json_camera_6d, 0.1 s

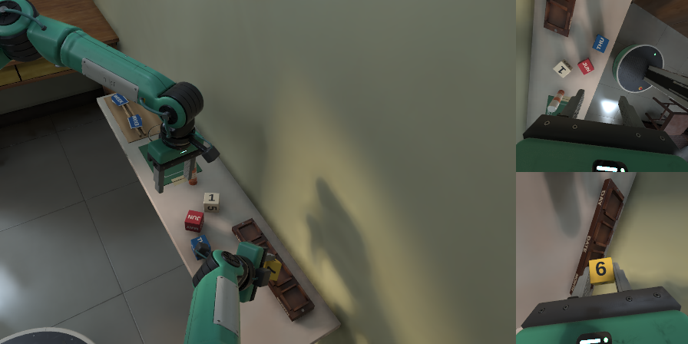R 19 214 904, 43 14 89, 27 -96 1, 39. L -191 19 917, -20 71 68, -72 37 -59, 66. Camera 894, 7 -67 -74
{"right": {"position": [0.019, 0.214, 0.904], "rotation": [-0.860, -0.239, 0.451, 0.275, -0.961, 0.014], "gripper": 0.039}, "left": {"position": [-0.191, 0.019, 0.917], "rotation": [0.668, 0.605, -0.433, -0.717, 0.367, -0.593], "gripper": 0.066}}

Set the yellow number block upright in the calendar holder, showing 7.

{"right": {"position": [0.024, 0.210, 0.904], "rotation": [-0.733, -0.502, 0.459, 0.508, -0.853, -0.121], "gripper": 0.029}, "left": {"position": [-0.178, 0.046, 0.926], "rotation": [0.847, 0.477, -0.235, -0.488, 0.521, -0.701], "gripper": 0.066}}
